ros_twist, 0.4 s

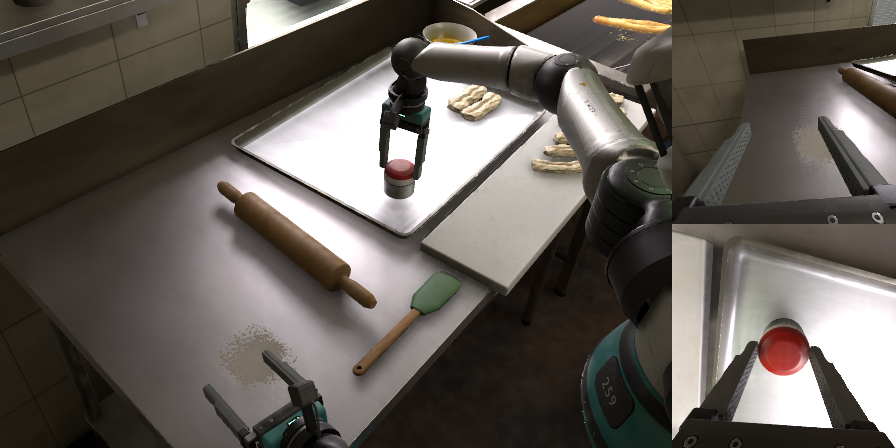R 232 -636 76, 0 0 -100, 86 -52 0, 61. L 484 -132 105, 60 -77 -22, -79 -62 0, 80. Camera 378 385 843, -2 -74 -67, -100 1 2

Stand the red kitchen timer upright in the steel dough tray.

right_twist: {linear: {x: 0.000, y: 0.000, z: -0.008}, angular: {x: 0.00, y: 0.00, z: 0.00}}
right_gripper: {position: 0.044}
left_twist: {linear: {x: 0.000, y: 0.000, z: 0.000}, angular: {x: 0.00, y: 0.00, z: 0.00}}
left_gripper: {position: 0.080}
